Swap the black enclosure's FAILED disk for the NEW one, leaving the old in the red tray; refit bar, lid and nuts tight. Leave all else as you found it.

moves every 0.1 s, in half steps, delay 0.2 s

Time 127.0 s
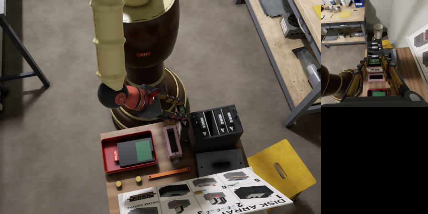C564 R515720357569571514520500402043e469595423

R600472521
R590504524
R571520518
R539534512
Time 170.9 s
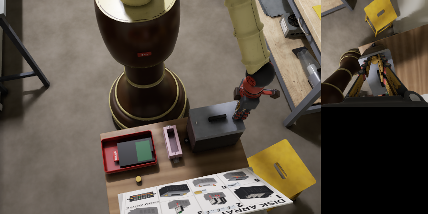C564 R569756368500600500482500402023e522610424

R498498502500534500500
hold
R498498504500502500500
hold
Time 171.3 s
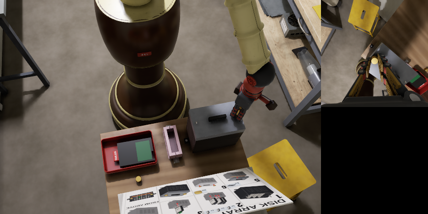C564 R569756368500600500440500420023e522610424

hold
R498496502
hold
hold
hold
R498496502500500500510
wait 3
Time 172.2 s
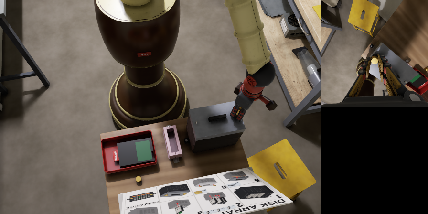C564 R569756368500600500439500421023e522610424

hold
hold
R498496502500480500500
R498498502500434500500
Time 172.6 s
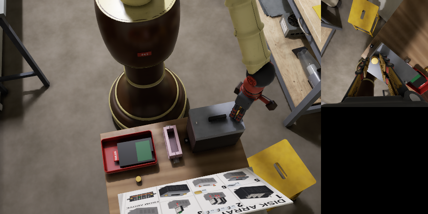C564 R569756369500600500439500421033e522610424

R498498502500394498500
R498498502500374498500
R496496502500370500500
R496496504500370500500
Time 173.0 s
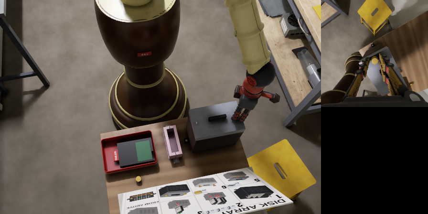C564 R569757369500600500485500401033e522610424

R498496504502370500500
R498496502502370500500
R498496500502370500500
R498496502500370498500
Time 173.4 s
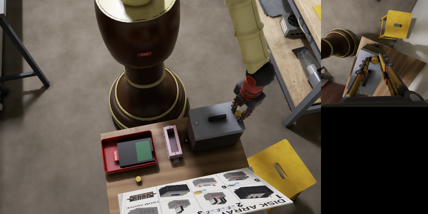C564 R569756369500600500568500427033e522610424

R498496502500370498500
R496496502500370500500
R498496502502370500500
R498496502502370500500
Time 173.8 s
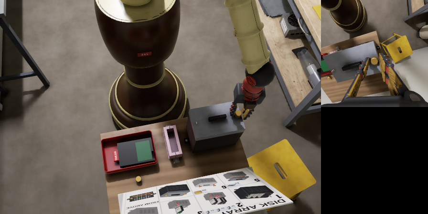C564 R569756369500600500598500519033e522610424

R498496502500370498500
R498496502500370498500
R498496502500370500500
R498496502500370500500
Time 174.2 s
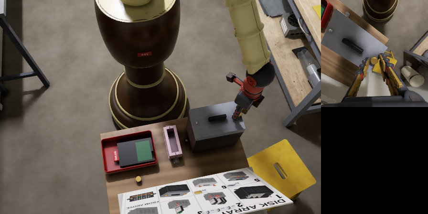C564 R569756369500600500546500589033e522610424

R498496502500370500500
R498496502500370500500
R498496502502370500500
R498496502502370498500
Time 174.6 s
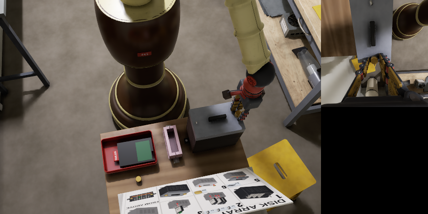C564 R569756369500600500459500591033e522610424

R498496502500370498500
R496494502500370498500
R498494504500370500500
R498496502500370500500
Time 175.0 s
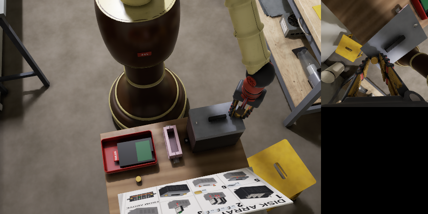C564 R569756369500600500407500536033e522610424

R498498502500390500485
R498496502500436500500
R498496502
hold
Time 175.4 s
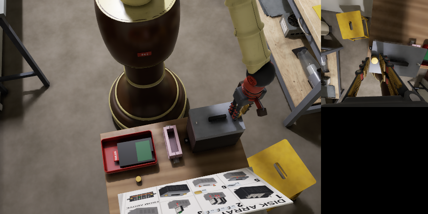C564 R569756369500600500411499455033e522610424

R496496502500500498500
hold
R498496502
hold
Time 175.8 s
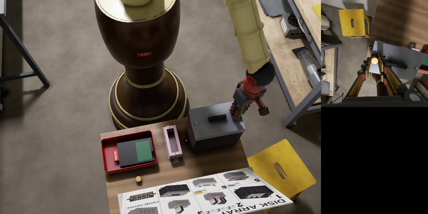C564 R569756369500600500411500453024e522610424

R498496502500500500494
hold
R498496502500518500500
R498496502500564502500
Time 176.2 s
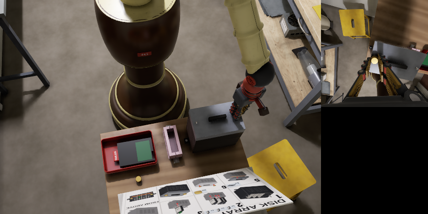C564 R569756369500600500411500454023e522610424

R498496502500606502500
R498496502500626502500
R498496502498630502500
R498496504498630502500
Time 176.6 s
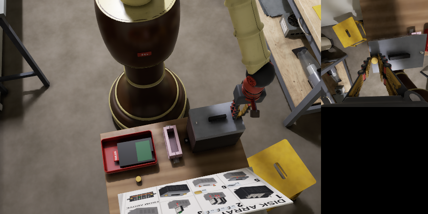C564 R569756368500600500401500512023e522610424

R496496504500630502500
R496496504500630500500
R496496504500630500500
R496496504500630500500
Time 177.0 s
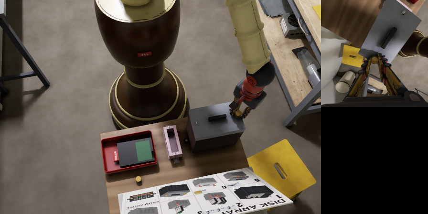C564 R569756368500600500448500585023e522610424

R498496504500630500500
R498496504500632500500
R498496504500632500500
R498496504500630500500
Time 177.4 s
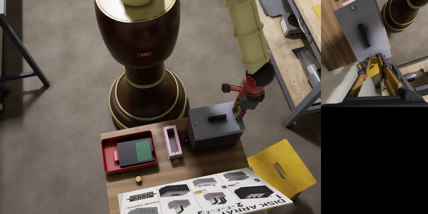C564 R569756368500600500534500594023e522610424

R498496504500630500500
R498496504500630500500
R498496504500630500500
R498496504500630500500
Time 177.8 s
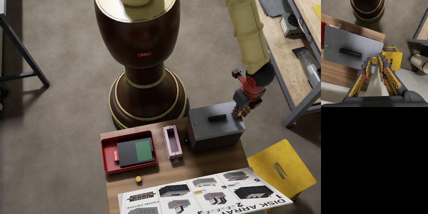C564 R569756368500600500591500542023e522610424

R498496504500630500500
R500496504500630500500
R500496504500630502500
R500496504500630502500
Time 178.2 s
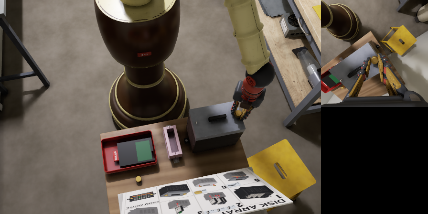C564 R569756368500600500589500455023e522610424

R500496504498630500500
R498496504498630500500
R498496504498630500500
R498496502498630500500
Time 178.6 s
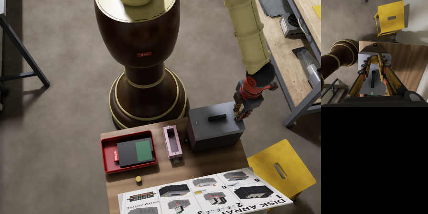C564 R569756369500600500509500400023e522610424

R498496502498612500500
R498496502500566500500
R498496502500524500500
hold
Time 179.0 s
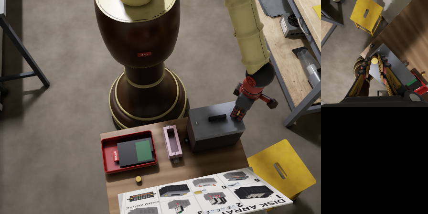C564 R569756369500600500443500418023e522610424

hold
R498496502500500500510
hold
hold
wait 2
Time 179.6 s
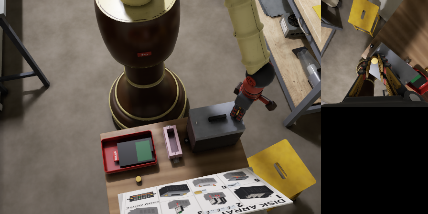C564 R569756369500600500439500421024e522611424

hold
R498496504500496500500
R498496504500460500500
R498496502500412500500
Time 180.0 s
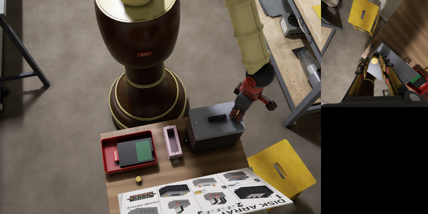C564 R569756369500600500440500420033e522611424

R498496502500380500500
R498496502500370498500
R498496502500370498500
R496496502500370500500
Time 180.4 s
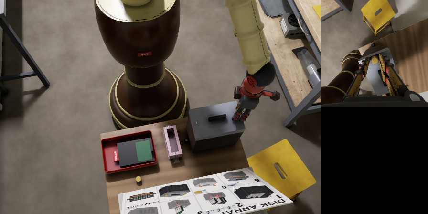C564 R569756369500600500496500400033e522611424

R496496502500370500500
R498496502502370500500
R498496502502370500500
R498496502502370500500
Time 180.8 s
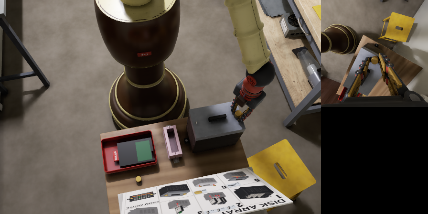C564 R569756369500600500576500435033e522610424

R498498502500370498500
R498496502500370498500
R496496502500370498500
R498496502500370500500
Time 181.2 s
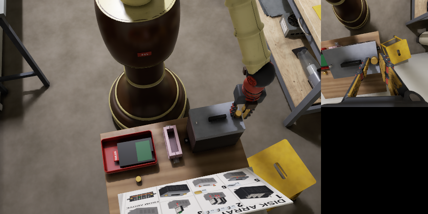C564 R569756369500600500596500530033e522610424

R498498502500370500500
R498496502500370500500
R498496502502370500500
R498496502502370500500
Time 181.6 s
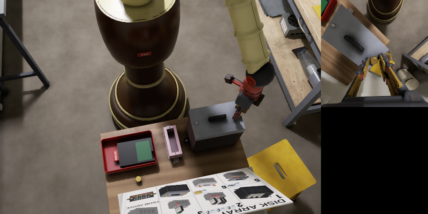C564 R569756369500600500546500589033e522610424

R498496502500370500500
R498496502500370498500
R498496504500370498500
R498496502500370500500
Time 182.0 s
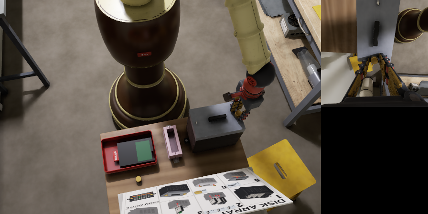C564 R569756369500600500459500591033e522611424

R498496502500370500500
R498496502500370500500
R498496502502370498500
R498496502502374498485
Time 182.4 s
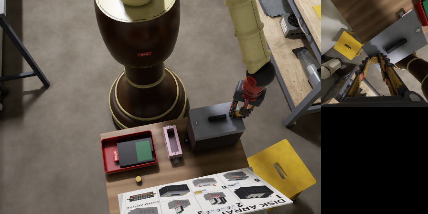C564 R569756369500600500403500525033e522610424

R498496502500412500500
R496498502500458500500
hold
R498496502
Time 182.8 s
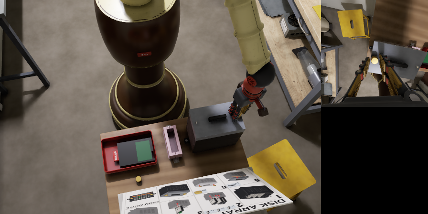C564 R569756369500600500411500455033e522611424

hold
hold
R498496502500500500494
R498496502500504500500
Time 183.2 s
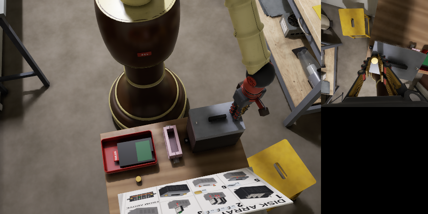C564 R569757369500600500412500453023e522611424

R498496502498542500500
R498496502498588500500
R498496502498620500500
R498496502500628500500
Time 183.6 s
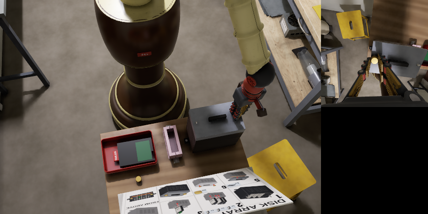C564 R569757369500600500405500470023e522611424

R498496502500630502500
R498496502500630502500
R496496504500630502500
R496496504500630502500
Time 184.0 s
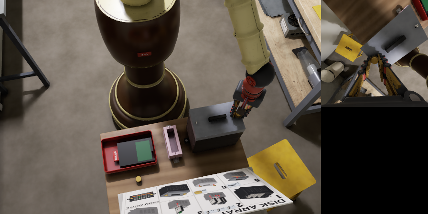C564 R569757368500600500423500563023e522611424

R496496504500630502500
R496496504500630500500
R496496504500630500500
R496496504500630500500
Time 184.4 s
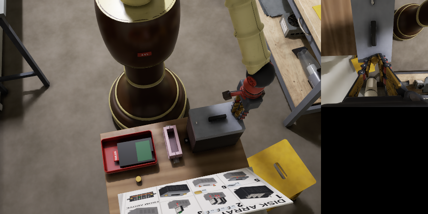C564 R569757368500600500501500600023e522611424

R498496504500630502500
R497496506500630502500
R497496506500630500500
R497496506500630500500
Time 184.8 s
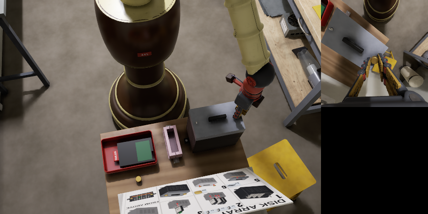C564 R569757368500600500579500561023e522611424

R498496504500630500500
R498496504500630500500
R498496504500632500500
R500496504498632500500
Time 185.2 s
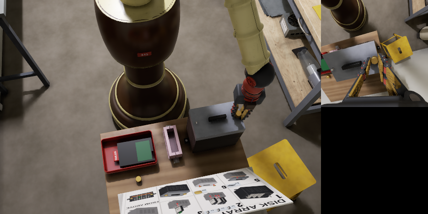C564 R569757368500600500597500476023e522611424

R500496504498630500500
R500496504500630500500
R500496504500630500500
R500496504500630500500
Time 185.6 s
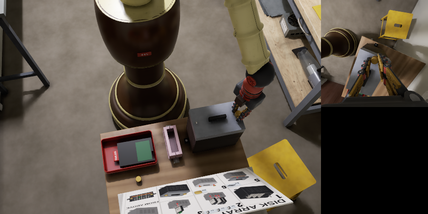C564 R569757368500600500541500409023e522611424

R500496504498630500500
R498496502498626500500
R498496502498590500500
R498496502500542500500
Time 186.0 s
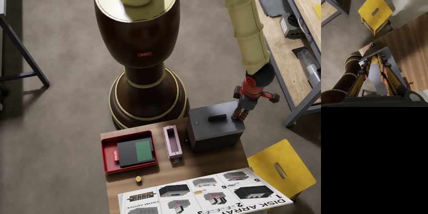C564 R569757369500600500455500411023e522611424

hold
hold
R498496502500500500510
hold
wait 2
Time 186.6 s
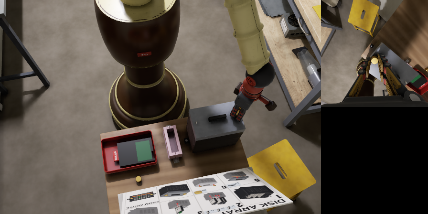C564 R569757369500600500439500421023e522611424

hold
hold
R498496504500480500500
R498496504500436500500
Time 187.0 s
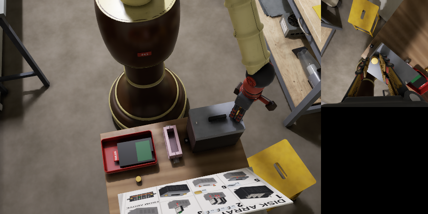C564 R569757368500600500439500420033e522611424

R498496502500394500500
R498496502500374498500
R498496502500370498500
R496496502500370500500
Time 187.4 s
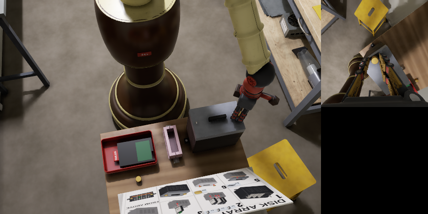C564 R569757369500600500484500401033e522611424

R498496502500370500500
R498496502502370500500
R498496502502370500500
R498496500502370500500
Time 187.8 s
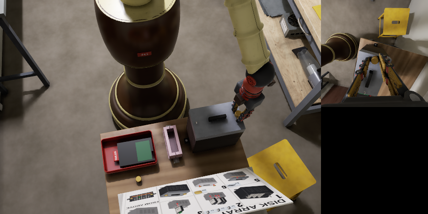C564 R569757369500600499559500419033e522611424

R498496502500370498500
R498496502500370498500
R496496504500370500500
R498496502500370500500
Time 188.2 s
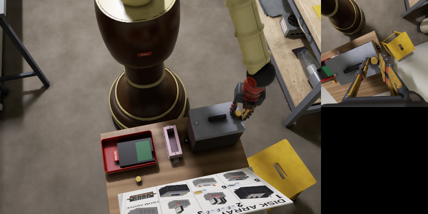C564 R569757368500600500600500496033e522611424

R498496502502370500500
R498496500502370500500
R498496502500370500500
R498496502500370498500
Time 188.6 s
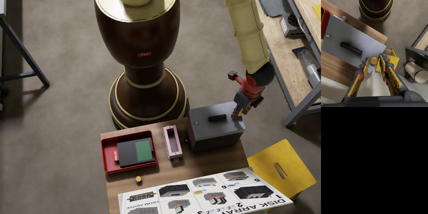C564 R569757369500600500556500583033e522611424

R498496504500370498500
R498496502502370500500
R498496502500370500500
R498496502500370500500
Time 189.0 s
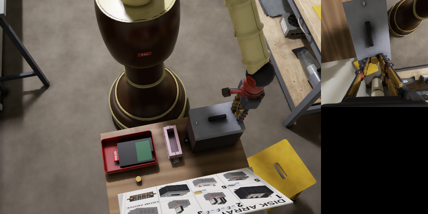C564 R569757369500600500481500598033e522611424

R496496502500370498500
R496496502502370500500
R498496502500370500500
R500496502500370498500
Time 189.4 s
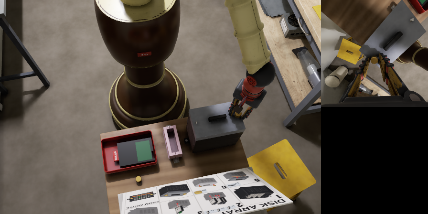C564 R569757369500600500407500536033e522611424

R498498504500388498485
R496496502500436500500
R496496502500478500500
hold
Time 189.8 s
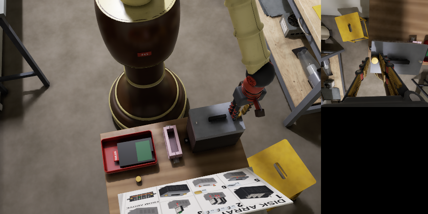C564 R569757369500600500410500456033e522611424

hold
R498496502500500500500
R498496502
hold
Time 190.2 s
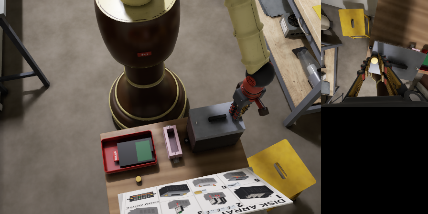C564 R569757369500600500411500454024e522611424

R498496502500500500494
hold
R498496502500518500500
R498496502500564500500
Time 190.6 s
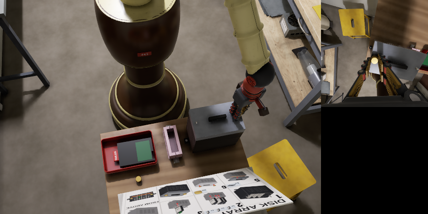C564 R569757369500600500412500453023e522611424

R498496502500608500500
R498496502498628502500
R498496502498630502500
R498496502500630502500
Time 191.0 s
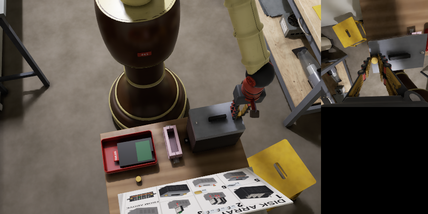C564 R569757369500600500400500502023e522611424

R496496502500630500500
R496496502500630500500
R496496504500630500500
R496496504500630502500
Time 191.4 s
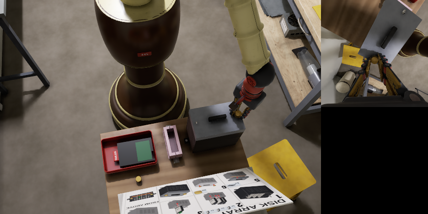C564 R569757368500600500448500586023e522611424

R496496504500630502500
R496496504500630502500
R496496504500630500500
R498496504498630500500
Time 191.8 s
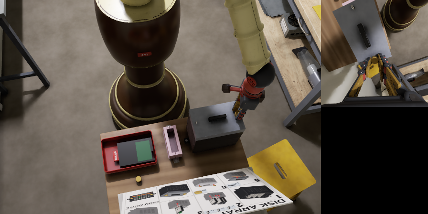C564 R569757368500600500535500594023e522611424

R497496506498630500500
R497496506500630500500
R498496504500630500500
R498496504500630500500
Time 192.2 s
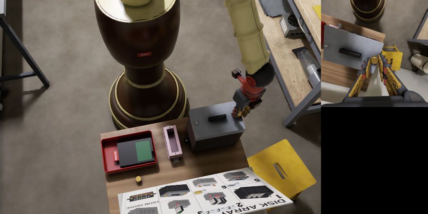C564 R569757368500600499591500542023e522611424

R498496504500630500500
R498496504500630500500
R500496504500630500500
R500496504500630500500
